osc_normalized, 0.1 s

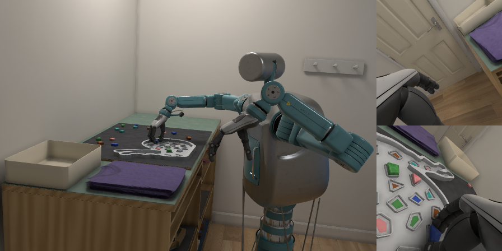R 502 -499 885, 0 0 -100, 81 58 0, 28, tips 16 24 125, 24 69 125, 7 64 123. L 369 441 1080, 0 0 -100, -100 0 0, 96, tips 15 12 123, 21 -106 124, 4 -106 125. Base. Camera 693 1528 1406, -17 -96 -21, -99 16 5

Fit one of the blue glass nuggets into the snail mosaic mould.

[0.000, 0.002, 0.041, 0.004, 0.003, 0.000, 0.38, -0.001, 0.013, -0.001, 0.000, -0.007, 0.000, 0.000, -0.011, 0.001, 0.000, 0.000, 0.000, 0.000, 0.000, 0.000, -1.00, 0.000, 0.000, 0.000, 0.000, 0.000, 0.000, 0.000, 0.000, 0.000, 0.000, 0.000, 0.000]
